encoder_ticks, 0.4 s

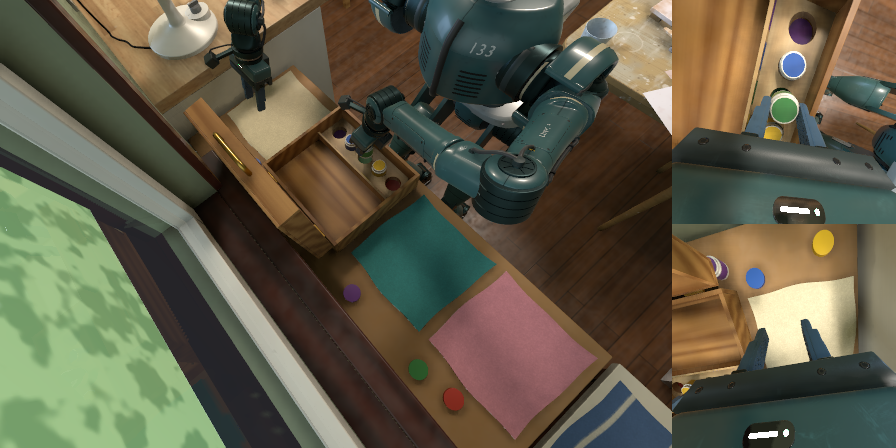R joints 126 64 -120 109 -84 78 -139, 470 -320 156, 25 0 -97, 2 -100 1, 46. L joints 109 15 -106 118 -83 57 -165, 320 -54 81, 2 -27 -96, -100 -8 0, 36. Torso joints 263. Base. Camera 635 324 829, -14 -33 -93, -77 63 -10
3486,2777,685,3289,1089,2933,464,46,3286,2213,840,3390,1103,2692,176,36,263,0,0,2048

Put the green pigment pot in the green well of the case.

3486,2777,685,3288,1089,2933,464,46,3277,2211,830,3387,1089,2685,179,26,263,0,0,2048
